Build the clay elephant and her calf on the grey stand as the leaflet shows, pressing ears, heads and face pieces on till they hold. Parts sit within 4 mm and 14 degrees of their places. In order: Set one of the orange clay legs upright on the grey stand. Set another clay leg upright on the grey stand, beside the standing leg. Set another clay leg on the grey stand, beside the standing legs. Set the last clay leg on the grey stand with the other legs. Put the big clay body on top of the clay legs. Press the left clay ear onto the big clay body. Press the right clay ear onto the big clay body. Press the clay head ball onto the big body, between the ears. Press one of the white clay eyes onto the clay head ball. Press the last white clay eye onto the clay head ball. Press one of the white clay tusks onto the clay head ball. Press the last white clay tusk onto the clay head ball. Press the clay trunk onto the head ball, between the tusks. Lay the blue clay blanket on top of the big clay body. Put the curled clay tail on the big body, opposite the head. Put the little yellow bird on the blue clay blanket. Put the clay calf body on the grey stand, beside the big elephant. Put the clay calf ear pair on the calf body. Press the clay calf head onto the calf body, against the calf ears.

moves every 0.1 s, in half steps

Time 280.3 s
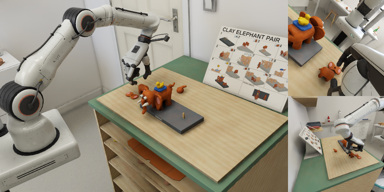C531 R477664553500600500430500428029t523532656i523601658m509562605r486557593l470556584e431569507

hold
R507518491
R515538483
R515542483
R505530491
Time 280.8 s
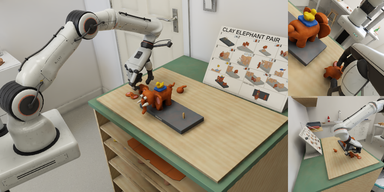C531 R480671551500600500430500428029t523532656i523601658m509562605r486557593l470556584e434572507

R500522496
R499514498
R499504498
hold
hold
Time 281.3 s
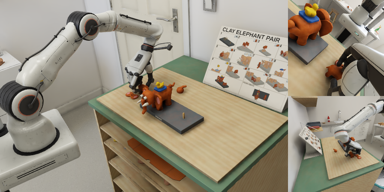C531 R479674551500600500430500428029t523532656i523601658m509562605r486557593l470556584e434573507

R501498497
Rt501502499i501498499
R501500497t501504499i501496499
R499502498498498501500t501504499
Rt500504500i500495500
Rt500505500i500495500
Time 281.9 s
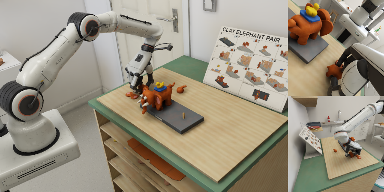C531 R480675551499600499431499428022t524536655i524596657m509562605r486557593l470556584e434574508

Ri500495500
Rt501503500i501495500
Rt501502500i500498500
Rt501502500i500500499
Rt500501499i501496498
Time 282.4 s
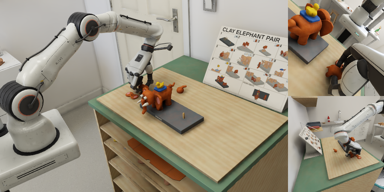C531 R480675551500600499431499428016t524540655i524593657m509562605r486557593l470556584e434574508

Rt500508496i502489495m500500496r500500497l500501497
Rt501515494i503483493m500499495r500500496l501500496
Rt502517493i503483492r500500496l501501496
Rt502518494i503483493m500500495r500500496l501501496
Ri503483493m500500495r500501496
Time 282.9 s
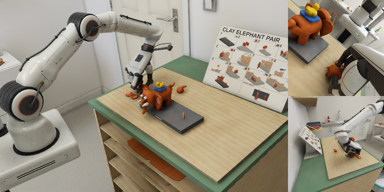C531 R480675551500600499431499428013t524541654i525589656m509562599r486558588l470557579e434574508

Rr500501496l500501497
Rm500500496r500501496l500501497
Rm500500496r500501496l500501497
hold
Rm500501496r500501496l500501497
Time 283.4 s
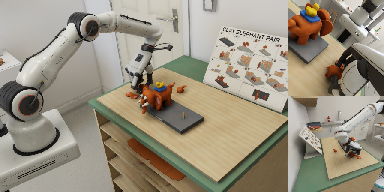C531 R480675551500600499431499428013t524541654i525589656m509562592r486559583l470558575e434574508

hold
R499488498
R498472496m500502498r499502499
R501450493501494497500
R506430487500488500500
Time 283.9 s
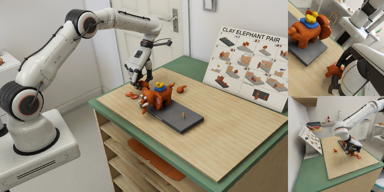C531 R480667550500600499433500425014t524541654i525589656m509564589r486561580l469559573e433571507

R512412476500478500500
R522400459498470501500
R534398439498462501500
R545408424497456499500
R550422411497454499500
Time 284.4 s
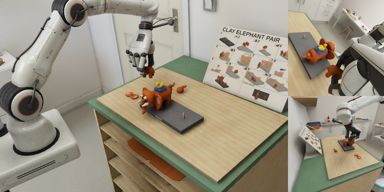C531 R489643536501600501462501408014t524541654i525589656m509564589r486561580l469559573e427556498

R555436402496450500500
R561452395496448500500
R563466390495448498500
R564482388495446498500
R564498388497446497500
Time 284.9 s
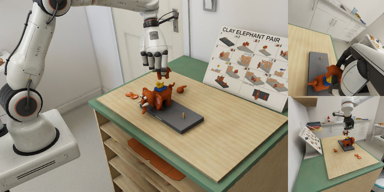C531 R506634508500600500511500401014t524541654i525589656m509564589r486561580l469559573e420541481

R563520390497448497500
R561542395497448497500
R553564412497454497500
R540578428498460496500
R526582448498468496500
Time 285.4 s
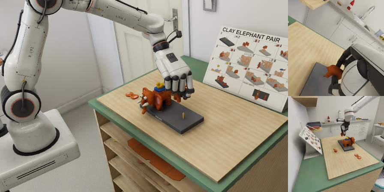C531 R520650484499600499552499414014t524541654i525590656m509564589r486561580l469559573e418536469

R514574471500478496500
R506560487500486496500
R501544493498492496500
R498526496
hold
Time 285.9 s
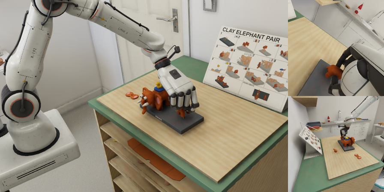C531 R522663482501600499559498420014t524541654i525590656m509564589r486561580l469559573e422538469

hold
hold
R498500501499500498500
R499506503497500497500
R499510503497500497500
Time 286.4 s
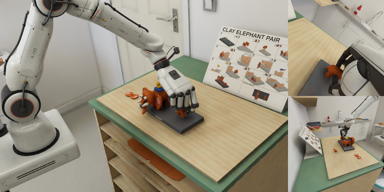C531 R522664482503600497559496420014t524541654i525590656m509564589r486561580l469559573e423539470

R498508501497500497500
R497508499
R497508499
R499508498
R499508498t503517493r500501499
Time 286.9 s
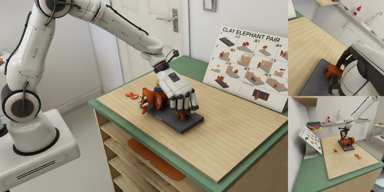C531 R522667482503600496559495420014t524541654i525590656m509564589r486561580l469559573e424540471

R499508498
R500508500
R500508500
R497508499
R497508499
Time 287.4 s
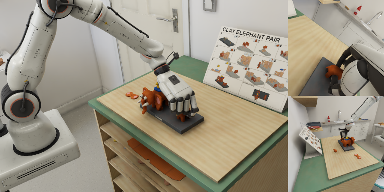C531 R522669482504600496559495420014t524542653i525590656m509564589r486561580l469559573e425541472

R500506500
R499498498
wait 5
R500496500t502515495i502484493
R500494500t501507498i501492497
R500492500t500499500i501500500
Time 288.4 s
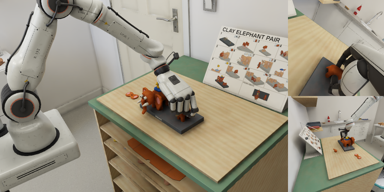C531 R522669482504600496559495420014t524542654i525590657m509564589r486561580l469559573e425541472

R500488500i500501500
R497484499t500499499i500501499
R497480499t500498500i500502499
R497476499t500496501i500503499
R499472498t499491504i499510501m500498507r500497504l501497504
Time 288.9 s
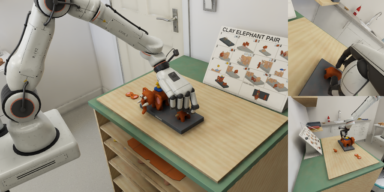C531 R522665482504600496559495420019t524538654i525593656m509564589r486561580l469559573e423539471

R499468498t495488513i497514511m500497510r500498505l501496505
R497464499t497486519i497512516m500498512r500497510l501498507
R494450502502500499500t497489514m500500509r500500506l501499505
R490438506504498498500t500496506i500503506m500500506r500499503
R477422518503498497500t498500501i500503503m500500504r500500503l500500502
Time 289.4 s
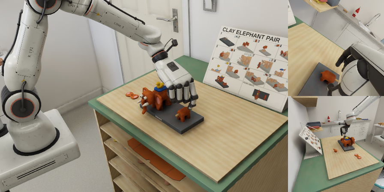C531 R521653483505600497560495420043t520521673i521608672m509562603r486558589l470555581e417535468

R462412535505498496500t500501500l500500503
R445414555507496495500t501498500r500500503
R430424567509496494500t502498500r500500503l501500503
R419442578509496494500t501502499r500499502
R413458585510496494500
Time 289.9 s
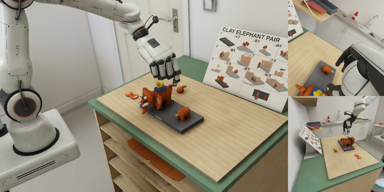C531 R506632498511599504562496421044t521521673i521611674m509562605r486558593l470555584e399528463

R409480591510494494500
R409496591510494494500t498501500
R409512591511494495500t499500500
R411526588511494495500
R412544585511494495500
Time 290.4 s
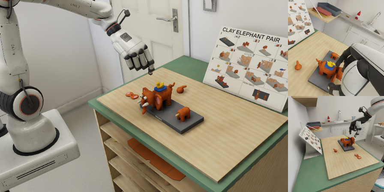C531 R482632523519597513565497424041t520524672i521611674m509562605r486557593l470555585e390527462

R418560581511496495500
R428576572511496495500
R437588562509494496500
R452590546507494497500
R468584528508496499500
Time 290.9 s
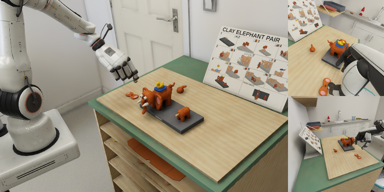C531 R465652542525595520568498426041t520524672i521611674m509562605r486557594l470555585e392530475

R482572514506498500500
R490554506504498500500
R496530500
hold
hold
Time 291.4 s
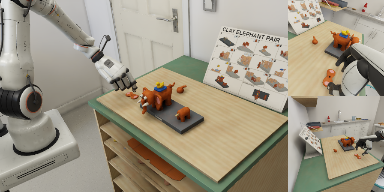C531 R462664544525594523568500427041t520524672i521611674m509562605r486557594l470555585e393533482

hold
R510520504
R516542508
R514544507
R505532502
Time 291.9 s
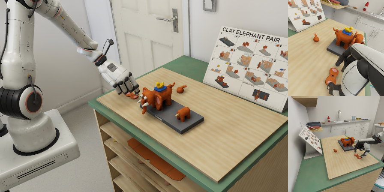C531 R464671546524594523569500427041t520524672i521611674m509562605r486557594l470555585e396536487

R502522499
R499514498
R499506498
hold
hold
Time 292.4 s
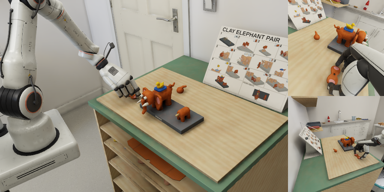C531 R465675546525594523569500427041t520524672i521611674m509562605r486557594l470555585e397537490

R501508497499500498500t501500498
R502514499t501501494
R502512499t501503498i500497500
Rt500505501i500493500m500500498r500500498l500500498
Rt500504503m500500496r500500496l500500496
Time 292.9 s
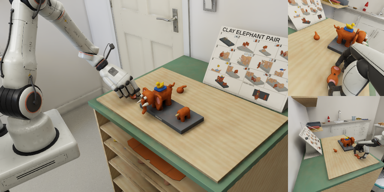C531 R465675546526594523568498427040t522525670i521611674m509562605r486557593l470555584e398538491

R499510498t500505499i501493498m500500495r500500496
Rm500500496r500501496l501501497
Rm500500497l501501498
R501510497500500500500
hold
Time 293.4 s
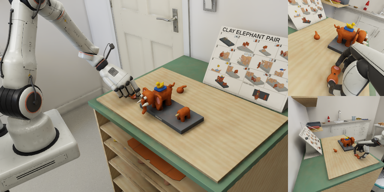C531 R465675546525594524569500427036t523529669i522610673m509562599r486558588l470557580e398538491

hold
R500494496498502501500
R499482487498506501500
R496476463497518508500t499502499i500496499m500500499r499501499l500500499
R488480434497530514500t500503499i500498499r499501498
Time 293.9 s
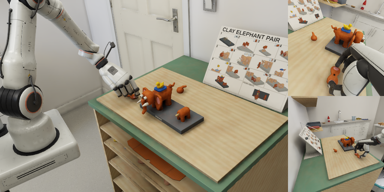C531 R464673542524595521564501423034t522528669i522605672m509562598r486558588l470557579e397536488

R480482409497540519500i500497499m500501498l500501498
R470482394494548522500t500504499i500495499m500501497r500501497l500501498
R460482387495552526500t500505499m500501497l501501498
R453484385498552527500t501507499i501494499m500500497r500501497l501500498
R446486384499554530500i501493499m500500497l501501498
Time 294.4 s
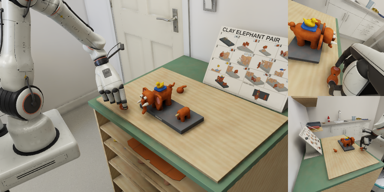C531 R455669514512599511525508403035t522528668i522606672m509563594r486559584l470558576e397531475

R442488390502556532500t501509498i501492498m500500497r500501497l500501498
R439490393505560533500i501491498m500501497l500501498
R437490398507562534500t500510498i501490498r500501497l500500498
R442492411510562535500m500501498l500500498
R450494425512562534500r499501498
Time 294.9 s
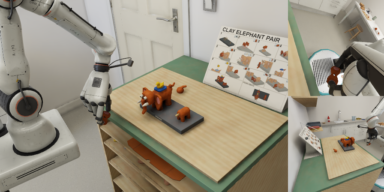C531 R438666488490598518467514407035t522528669i522606672m509564590r486560580l469559573e393527460

R460498439515562533500
R472498453520560529500m500500499
R488500466523560525500
R503502475525562524500
R523504487526560522500
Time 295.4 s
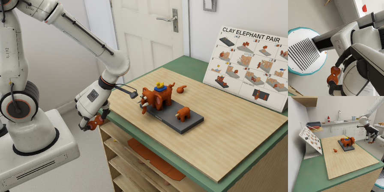C531 R432665478484587547418514445035t522528669i522606672m509564589r485561580l469559572e398527453

R541504494526560517500
R560504499529560512500
R574504500531560507500
R591506500532560504500
R605506498531560502500
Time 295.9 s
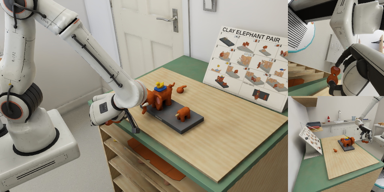C531 R451665479509569572401510502035t522528669i522606672m509564589r485561580l469559572e415533444

R614506495530560499500
R614504493527558493500
R614504488527558491500
R612504483524556490500
R604502479521552489500
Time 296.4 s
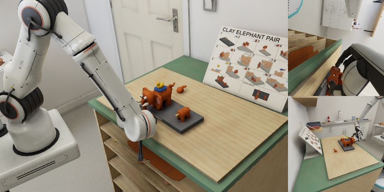C531 R485666477550549572416504555035t522528669i522606672m509564589r485561580l469559572e429542433

R594502477518548486500
R577502477514542488500
R559500480510534492500
R541498494506522493500
R526498507502510495500
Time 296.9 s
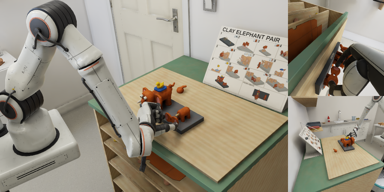C531 R506666471575536556440501580035t522528669i522606672m509564589r485561580l469559572e435547427

R511498511
R502498506
hold
R498498501500502500500
hold
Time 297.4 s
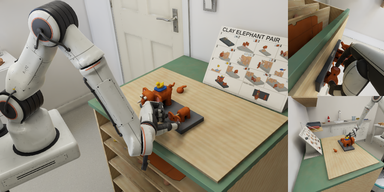C531 R508666472576535555441502581035t522528669i522606672m509564589r485561580l469559572e435547428

hold
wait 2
R496500502
R497500503
hold
hold
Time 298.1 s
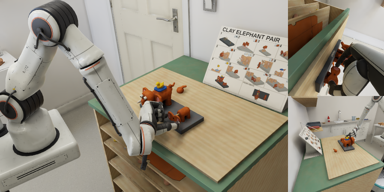C531 R508666472576535554441502581035t522528669i522606672m509564589r485561580l469559572e435547428

hold
R499498503504498498500
R502496504510494498500
R504496505510494498500
R509498505
R507500508
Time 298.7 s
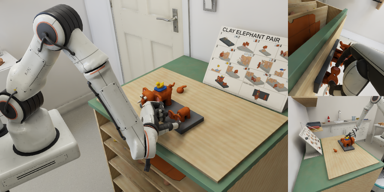C531 R509666473575531559439498579035t522528669i522606672m509564589r485561580l469559572e438550427

R507498508
R507498508
R507498508
R507498508
R507498508
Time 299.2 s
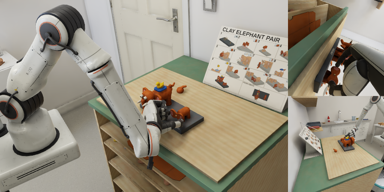C531 R512666475575531559439498579035t522528669i522606672m509564589r485561580l469559572e439551429

R507498506
hold
hold
R497498499502500499500
hold
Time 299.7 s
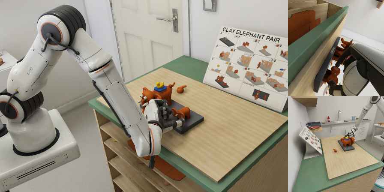C531 R513666476575531559439498579035t522528669i522606672m509564589r485561580l469559572e440551429

hold
R496500500t500505499i500495499
R493500499t500501500i500499500
R491498493t500500502i500501502
R488498492t501500503i500502504
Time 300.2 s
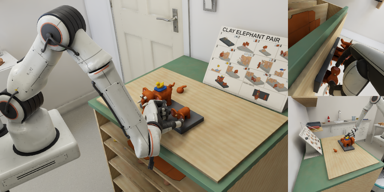C531 R512666475575531559439497579035t522528669i522606672m509564589r485561580l469559572e439551428

R485498491t500498505i500503505
R483498490t500496505i500503503m500498506r500500504l501498503
R482498488t501496504i500503502m500499508r500499506l502496505
R480498487t502495503i500503501m500499508r501495507l501498507
R478500483t500496501m499500509r500498508l501499504
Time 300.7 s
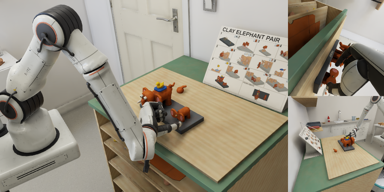C531 R507665472575531559439497579042t523524676i522611678m509563596r486559585l470555577e437550426

R476500484i500501500m499500508r500501505l500500503
R485498489m500499506r500501505l500500502
R494498496t499499500m500500503l501500502
Rl501500502
Rm500500501r500499502l501500502
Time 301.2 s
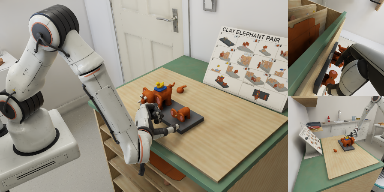C531 R504665470575531559439497579045t521520676i522612678m509562605r486558593l470556582e436549425

R499494503498498501500t500501499i499498495l500500503
R502470504492490497500t501505492i501492485
R504442509484480492500t502510483i502490479
R509420522473468487500t501508482i500497491
R515410537465456484500t500503491i501498493
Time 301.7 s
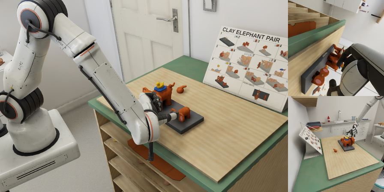C531 R505653473566535567426513566031t523531659i522603660m509562605r486557594l469556584e429542431

R519416553460450482500t501506494i501495498
R522424565459446478500t500501498i501497496
R523436573457444479500t502501498i500500499
R525448576457444479500t500498499
R525462578457446479500t500500499
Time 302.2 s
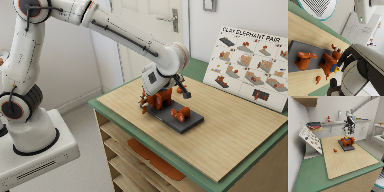C531 R510637492537554575412546510028t524532656i523601657m509562605r486557594l469556584e422536446

R524472581457446479500
R522480582459446480500t500500499
R521488584459446478500
R521498584457446479500
R519504585457448479500
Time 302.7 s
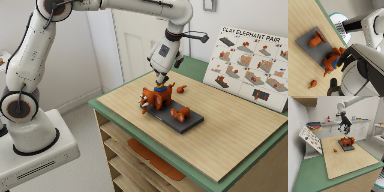C531 R515635513513578561434553446028t524532655i523601657m509562605r486557594l469556584e428540462

R519514585459448478500
R517522586458446476500
R515534585458446476500
R513544581458446476500
R511560575459448478500
